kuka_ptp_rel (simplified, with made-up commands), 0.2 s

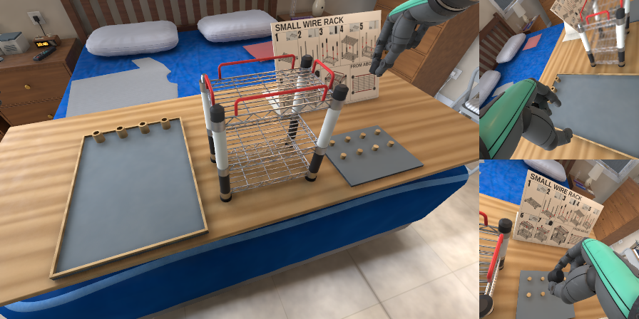R joints 108 53 -84 91 75 -73 46, 619 -225 477, 2 11 -99, 100 -6 1, 10, tips 15 29 125, 16 63 126, 7 44 65, -10 43 57, -21 41 52. L joints 12 67 41 108 94 -104 -10, 383 433 500, -5 -10 -99, -90 44 0, 27, tips 15 -18 124, 15 -76 125, 6 -44 74, -10 -40 66, -22 -39 60. Torso joints 231. Base. Head 6 39. Camera 145 8 681, 68 8 -73, 10 -100 -1

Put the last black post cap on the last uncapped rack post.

R: PTP_REL {A1 3.65, A2 -5.63, A3 0.78, A4 -1.72, A5 -0.35, A6 -5.50, A7 5.83}
R: GRIP(0.0)
L: PTP_REL {A1 0.01, A2 0.03, A3 -0.06, A4 -0.03, A5 0.00, A6 0.04, A7 -0.01}
L: GRIP(27.3)
